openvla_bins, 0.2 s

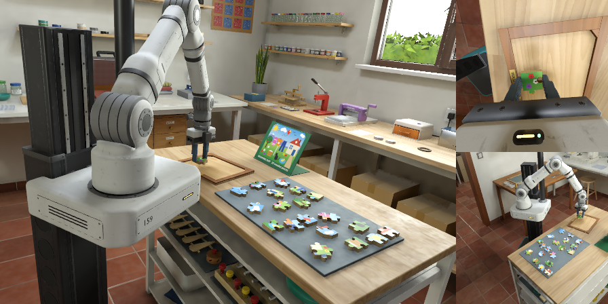R -113 21 1365, -8 95 31, 71 -17 68, 43. Base. Camera 507, 8 -95 -31

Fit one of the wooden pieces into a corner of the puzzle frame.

120 127 133 128 128 128 76 130 128 128
